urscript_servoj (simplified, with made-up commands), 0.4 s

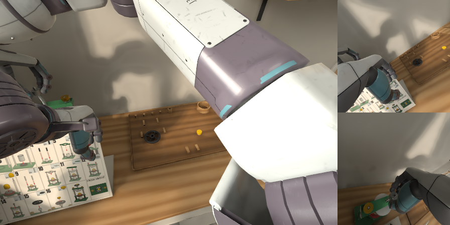R joints 139 20 -117 79 89 -100 131, 841 -131 338, 1 3 -100, 18 -98 -3, 22, tips 21 37 153, 34 81 155, 8 78 154. L joints 96 21 -66 132 54 -96 57, 498 -133 296, 0 0 -100, -76 65 0, 36, tips 22 -30 153, 33 -86 155, 9 -86 154. Torso joints 454. Base. Head -52 42. Camera 180 -66 638, 46 -59 -66, -79 -62 0
right: servoj([2.4305, 0.3453, -2.0467, 1.3706, 1.5545, -1.7473, 2.2884])
right: rq_move(208)
right: set_thumb([0.021, 0.037, 0.153])
right: set_index([0.034, 0.081, 0.155])
right: set_middle([0.008, 0.078, 0.154])
left: servoj([1.6816, 0.3728, -1.1496, 2.3085, 0.9361, -1.6754, 0.9940])
left: rq_move(178)
left: set_thumb([0.022, -0.030, 0.153])
left: set_index([0.033, -0.086, 0.155])
left: set_middle([0.009, -0.086, 0.154])
set_torso([0.454])
set_base([0.000, 0.000, 0.0000])
set_head([-0.9074, 0.7255])

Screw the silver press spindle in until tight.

right: servoj([2.4524, 0.5713, -2.0019, 1.6633, 1.2697, -1.3209, 1.6376])
right: rq_move(184)
right: set_thumb([0.021, 0.032, 0.153])
right: set_index([0.033, 0.085, 0.154])
right: set_middle([0.009, 0.087, 0.154])
left: servoj([1.6813, 0.3717, -1.1513, 2.3085, 0.9347, -1.6762, 0.9949])
left: rq_move(179)
set_base([0.000, 0.000, -0.0002])
